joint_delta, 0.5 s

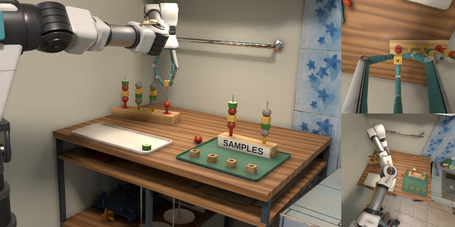R joints 54 76 -28 56 68 -105 -29, 397 -829 178, 0 0 -100, 100 2 0, 24, tips 0 -19 199, 18 10 199, -15 8 199. Torso joints 330. Base. Camera -1031 156 501, 79 -56 -26, -57 -82 2

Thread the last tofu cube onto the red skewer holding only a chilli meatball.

R391501514503545586509486t500502499i498498499m501499499 B500500500
